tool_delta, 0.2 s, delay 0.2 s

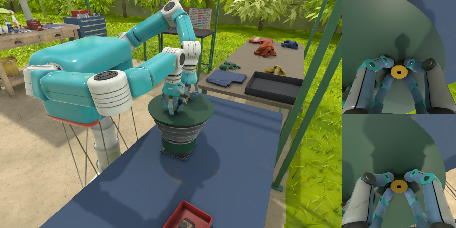R 13 413 679, 2 100 1, -97 1 25, 28, tips 0 -21 123, 21 0 123, 0 21 123, -22 0 123. L 78 412 789, -1 100 1, 25 -1 97, 29, tips 0 21 123, 21 0 124, 0 -22 123, -21 0 123. Base. Camera 679, 1 54 84, 100 -1 0

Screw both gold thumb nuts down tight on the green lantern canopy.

R500500500501501533477t500511495i484500492m500484492r516500493 L500499500499499532480t500493498i490500497m500509496r509500497
